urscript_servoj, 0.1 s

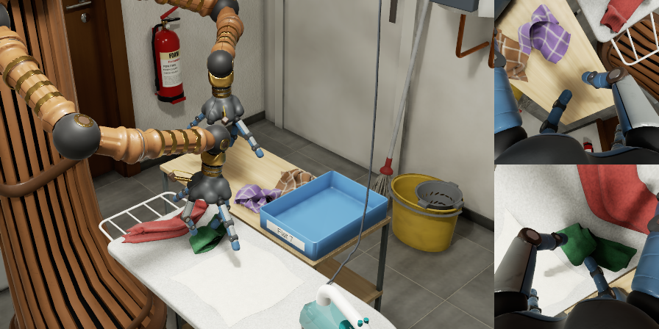R joints 23 69 -109 89 70 -82 3, 601 -48 938, -10 -15 -98, 35 92 -18, 51, tips 0 -35 179, 146 0 157, 0 35 179, -146 0 157. L joints 66 68 -110 126 60 -89 146, 496 242 1038, 0 0 -100, -15 -99 0, 34, tips 0 27 179, 146 0 157, 0 -27 179, -146 0 158. Torso joints 560. Base. Camera 1538 -1377 2124, -44 74 -52, 87 50 -2
servoj([0.4027, 1.1977, -1.9036, 1.5517, 1.2303, -1.4255, 0.0580]) # right
rq_move(189) # right
set_thumb([0.000, -0.035, 0.179]) # right
set_index([0.146, 0.000, 0.157]) # right
set_middle([0.000, 0.035, 0.179]) # right
set_ring([-0.146, 0.000, 0.157]) # right
servoj([1.1502, 1.1787, -1.9166, 2.2051, 1.0495, -1.5468, 2.5482]) # left
rq_move(211) # left
set_thumb([0.000, 0.027, 0.179]) # left
set_index([0.146, 0.000, 0.157]) # left
set_middle([0.000, -0.027, 0.179]) # left
set_ring([-0.146, 0.000, 0.158]) # left
set_torso([0.560])
set_base([0.000, 0.000, 0.0000])

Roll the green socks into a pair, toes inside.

servoj([0.4167, 1.1940, -1.9043, 1.5661, 1.2189, -1.4127, 0.0688]) # right
rq_move(180) # right
set_thumb([0.000, -0.041, 0.179]) # right
set_index([0.147, 0.000, 0.158]) # right
set_middle([0.000, 0.041, 0.179]) # right
set_ring([-0.145, 0.000, 0.158]) # right
rq_move(210) # left
set_ring([-0.146, 0.000, 0.157]) # left
set_base([0.000, 0.000, 0.0001])
